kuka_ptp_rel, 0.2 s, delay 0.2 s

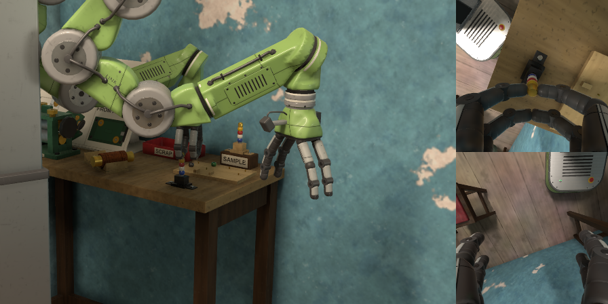R joints 33 -41 85 75 106 164 -17, 347 -370 981, 0 0 -100, 0 100 0, 126, tips 18 -74 147, 18 74 147, -18 74 147, -18 -74 147. L joints -7 -25 66 66 129 137 1, 448 150 893, 0 0 -100, 71 71 0, 9, tips 18 13 130, 18 -12 130, -18 -6 130, -18 6 130. Torso joints 759. Base. Camera -628 -1428 1395, 59 77 -24, 80 -60 3

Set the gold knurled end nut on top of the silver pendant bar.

L: PTP_REL {A1 -0.40, A2 -3.27, A3 3.85, A4 -1.78, A5 1.18, A6 -2.04, A7 -21.93}
L: GRIP(0.0)
